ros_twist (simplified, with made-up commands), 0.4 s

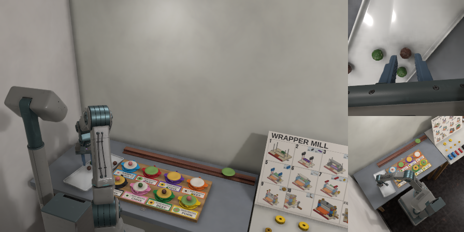R 404 317 50, 0 0 -100, -50 86 0, 31. Base. Camera -743 -559 1071, 84 29 -46, 34 -94 3

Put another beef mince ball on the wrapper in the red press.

twist: {linear: {x: -0.001, y: -0.001, z: -0.057}, angular: {x: 0.00, y: 0.00, z: 0.00}}
gripper: {position: 0.031}
cmd_vel: {linear: {x: 0.000, y: 0.000}, angular: {z: 0.000}}
